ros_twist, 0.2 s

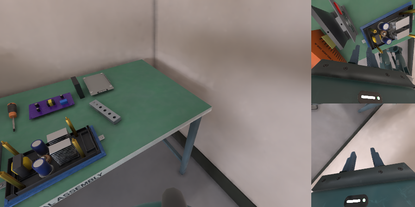R 306 -412 1070, 41 -1 -91, 89 22 40, 43. L 272 553 1012, 9 -10 -99, 5 -99 10, 22. Base. Head 6 41. Camera 114 9 1301, 75 8 -65, 10 -99 0

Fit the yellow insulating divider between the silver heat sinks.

right_twist: {linear: {x: 0.000, y: 0.000, z: 0.000}, angular: {x: 0.00, y: 0.00, z: 0.00}}
right_gripper: {position: 0.043}
left_twist: {linear: {x: -0.086, y: 0.243, z: -0.022}, angular: {x: 0.06, y: 0.21, z: 1.16}}
left_gripper: {position: 0.022}
cmd_vel: {linear: {x: 0.000, y: 0.000}, angular: {z: 0.00}}
head: {pan: 0.00, tilt: 0.00}
